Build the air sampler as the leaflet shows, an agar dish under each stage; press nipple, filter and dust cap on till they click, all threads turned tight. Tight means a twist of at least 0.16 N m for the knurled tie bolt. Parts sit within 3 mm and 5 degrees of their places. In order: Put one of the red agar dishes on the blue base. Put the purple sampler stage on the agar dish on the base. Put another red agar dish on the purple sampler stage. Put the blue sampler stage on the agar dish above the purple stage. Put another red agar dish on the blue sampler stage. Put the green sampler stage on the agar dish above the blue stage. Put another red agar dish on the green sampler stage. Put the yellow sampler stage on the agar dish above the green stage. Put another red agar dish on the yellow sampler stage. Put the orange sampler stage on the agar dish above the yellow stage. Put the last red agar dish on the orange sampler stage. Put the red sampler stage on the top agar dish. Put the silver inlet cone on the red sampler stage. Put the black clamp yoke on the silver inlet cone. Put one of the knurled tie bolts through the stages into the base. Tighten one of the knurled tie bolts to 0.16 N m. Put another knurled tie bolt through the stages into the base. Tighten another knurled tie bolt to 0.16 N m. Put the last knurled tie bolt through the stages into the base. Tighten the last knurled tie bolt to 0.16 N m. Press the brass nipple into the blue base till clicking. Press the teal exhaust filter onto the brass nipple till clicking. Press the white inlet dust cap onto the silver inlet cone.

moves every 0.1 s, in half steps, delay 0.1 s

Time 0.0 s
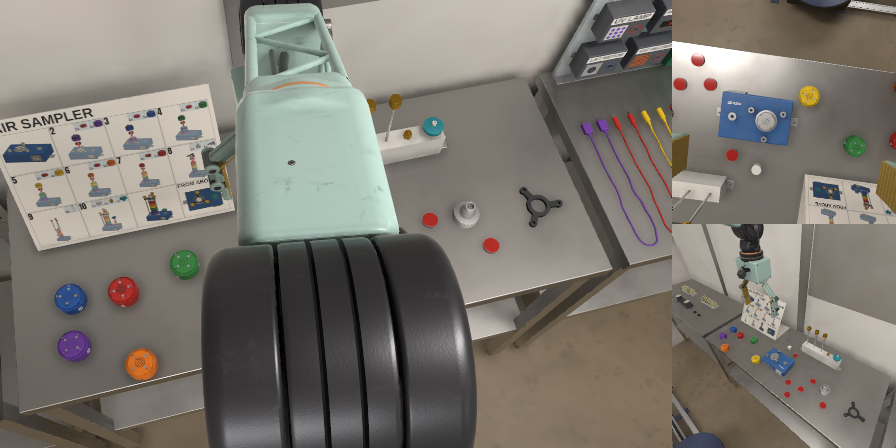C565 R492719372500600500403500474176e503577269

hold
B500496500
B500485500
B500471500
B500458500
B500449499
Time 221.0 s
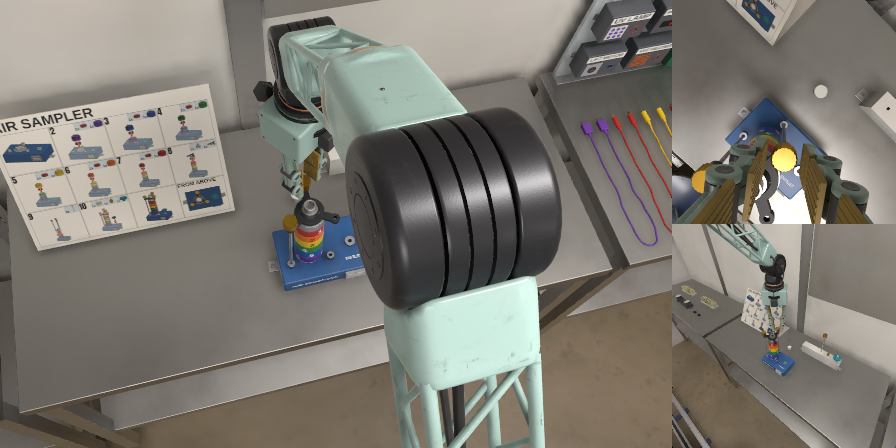C565 R499752391500600500550500586035e524596300

R500500500500420500500
R500500500500420500500
R500500500500420500500
R500500500500420500500
R500500500500420500500
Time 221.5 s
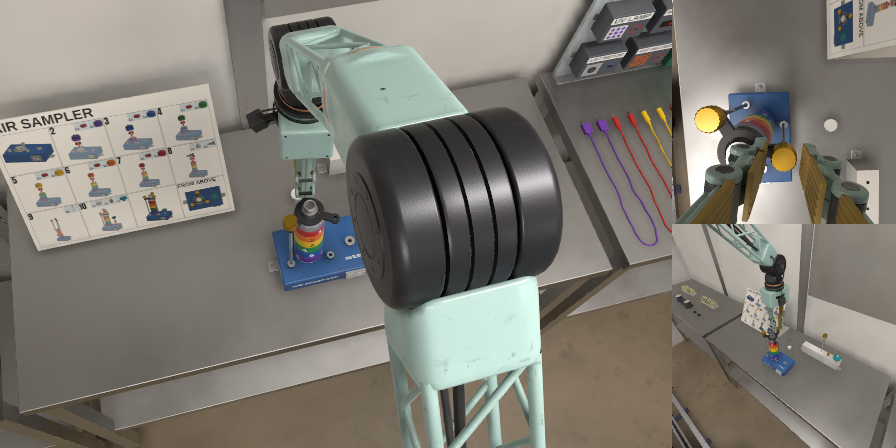C565 R499752391500600500477500597035e524596300

R500500500500420500500
R500500500500420500500
R500498500500420500500
R500500500500418500500
R500500500500420500500
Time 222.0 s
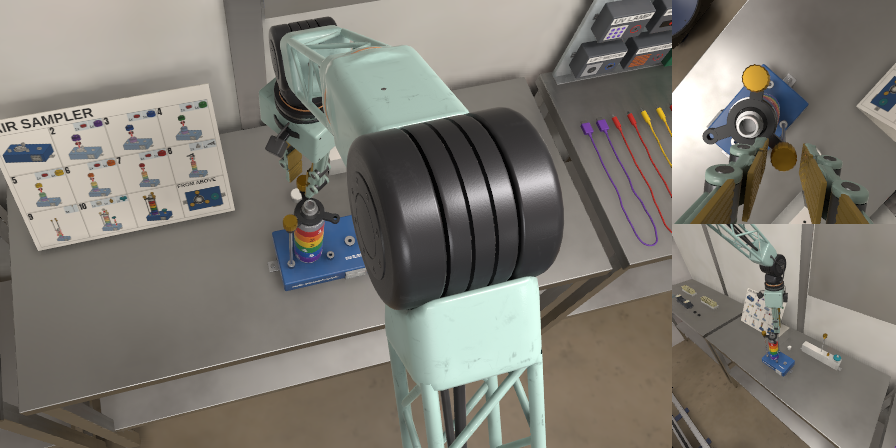C565 R499752391500600500416500554035e524596300

R500500500500420500500
R500500500500420500500
R500500500500420498500
R500500500500420498500
R500500500500420500500
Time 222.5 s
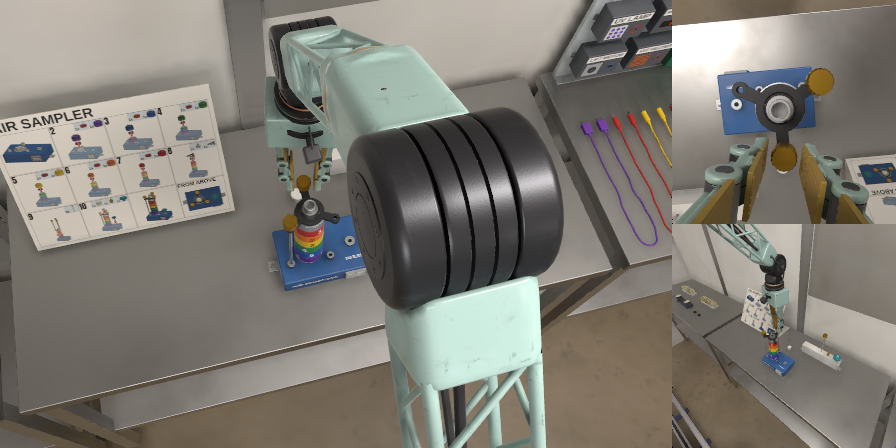C565 R499752391500600500402500482035e524596300

R500500500500418500500
R500500500500420500500
R500502500500420500500
R500500500500420500500
R500500500500420500500
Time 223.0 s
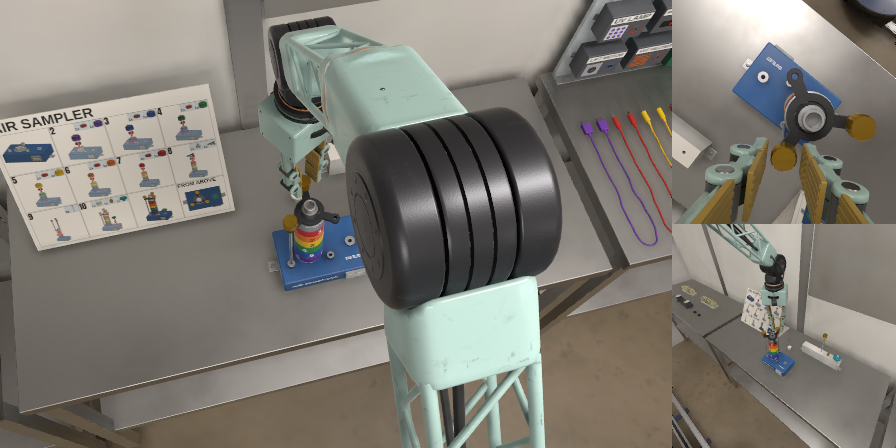C565 R499752391500600500441500419035e524596300

R500500500500420500500
R500500500500420500500
R500500500500420500500
R500500500500420500500
R500500500500420500500
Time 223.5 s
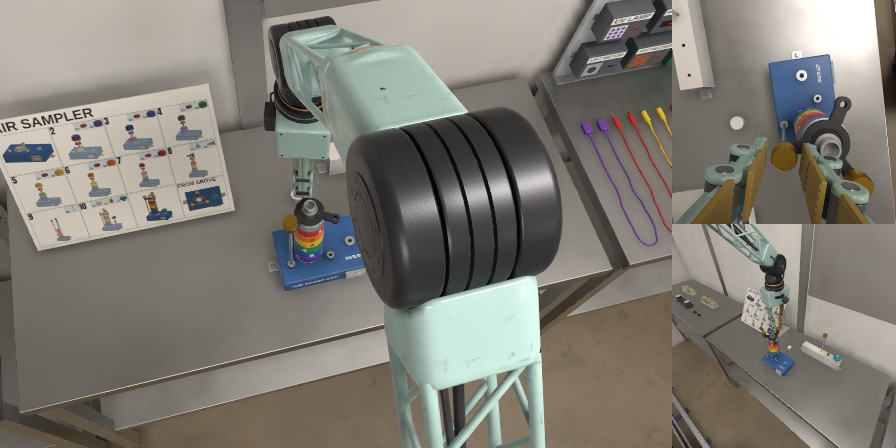C565 R499752391500600500513500401035e524596300

R500500500500420500500
R500500500500426500500
R500500500500436500477
R500500500500458500500
R500500500500482500500
